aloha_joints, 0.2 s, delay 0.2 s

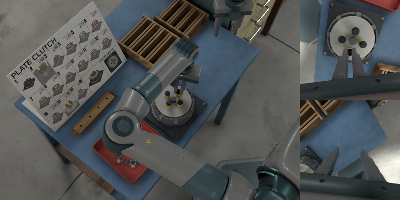R joints 125 51 -114 117 -70 84 -75, 515 -275 978, 0 0 -100, -70 -72 0, 60. L joints 100 17 -95 107 -82 85 -157, 521 -4 893, 0 1 -100, 92 39 0, 11. Torso joints 592. Camera 191 574 2140, 28 -34 -90, -77 -63 0
[1.746, 0.291, -1.660, 1.875, -1.424, 1.490, -2.742, 0.09, 2.175, 0.885, -1.990, 2.047, -1.214, 1.463, -1.305, 0.47, 0.592]

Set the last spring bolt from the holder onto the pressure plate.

[1.746, 0.290, -1.661, 1.872, -1.423, 1.490, -2.745, 0.06, 2.175, 0.885, -1.990, 2.046, -1.214, 1.464, -1.306, 0.47, 0.592]
